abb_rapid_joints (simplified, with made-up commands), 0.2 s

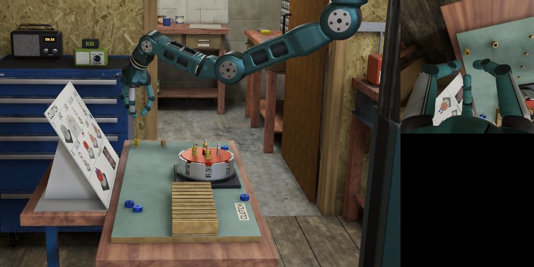R joints 17 57 53 -13 -73 -160, 675 -208 134, 0 0 -100, -80 60 0, 28, tips 0 -22 152, 19 11 152, -20 11 152. Torso joints 686. Base. Camera 440 1655 597, 1 -96 -27, -100 -2 2
MoveAbsJ [17.0,57.2,53.5,-13.3,-72.8,-160.4], v10, fine, tool0;
g_MoveTo 27.8;
Set_thumb [0.0,-22.1,152.5];
Set_index [18.9,10.9,152.0];
Set_middle [-19.6,11.3,152.1];
Set_torso [686.2];
Set_base [0.0,0.0,0.0];

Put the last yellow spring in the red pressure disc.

MoveAbsJ [17.0,57.5,53.8,-13.3,-73.5,-160.6], v150, fine, tool0;
g_MoveTo 27.6;
Set_thumb [0.0,-22.2,152.5];
Set_index [18.8,11.3,152.0];
Set_middle [-19.8,11.3,152.1];
Set_torso [658.6];
Set_base [-0.2,0.0,0.0];
